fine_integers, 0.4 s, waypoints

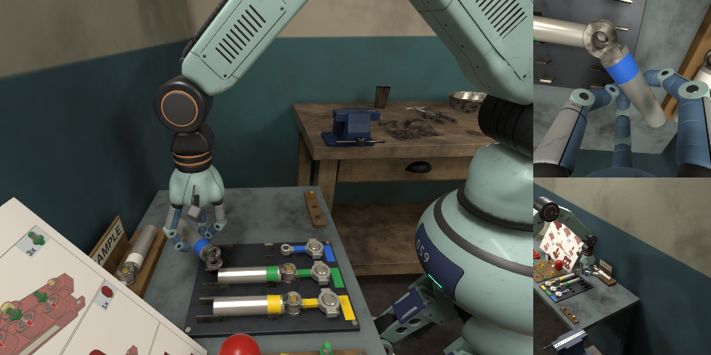R 528 2 83, 1 1 -100, 93 -36 1, 15, tips 0 -4 146, 31 19 146, -5 4 146. Base. Camera 422 414 432, -3 -88 -48, -100 4 -1
52832,205,8280,25905,17761,246,1494,0,-404,14604,3055,1861,14620,-497,434,14555,0,0,0

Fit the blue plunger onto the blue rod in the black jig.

48880,-1804,8229,20990,23335,372,2060,0,2249,12724,-428,-250,12726,2384,-1387,11768,-73,1,-2
